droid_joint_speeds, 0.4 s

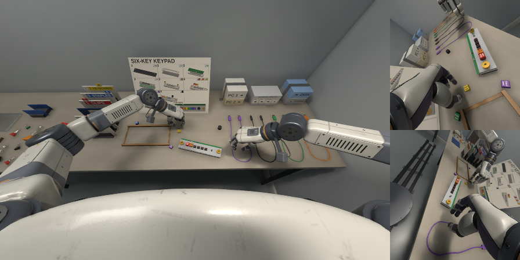R joints 67 76 -96 129 83 -38 -25, 361 -200 93, 0 0 -100, 29 96 0, 22, tips 15 29 124, 24 65 125, 6 66 125, -10 40 66, -21 39 59. L joints 52 38 -68 90 88 -60 -48, 515 93 47, 0 -1 -100, -5 100 -1, 15, tips 15 -26 124, 15 -69 125, 6 -43 74, -10 -40 66, -22 -39 60. Torso joints 732. Base. Head 0 58. Camera 119 0 629, 53 0 -85, 0 -100 0

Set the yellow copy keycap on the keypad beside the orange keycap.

[0.00, 0.00, 0.00, 0.00, 0.00, 0.00, 0.00, 0.78, 0.000, 0.000, 0.000, 0.000, 0.000, 0.000, 0.000, 0.000, 0.000, 0.000, 0.000, 0.000, 0.000, 0.000, 0.000, -0.08, -0.01, -0.03, 0.00, -0.01, 0.02, -0.12, 0.84, 0.000, 0.000, 0.000, 0.000, 0.000, 0.000, 0.000, 0.000, 0.000, 0.000, 0.000, 0.000, 0.000, 0.000, 0.000, 0.000, 0.000, 0.000, 0.000, 0.00, 0.00]
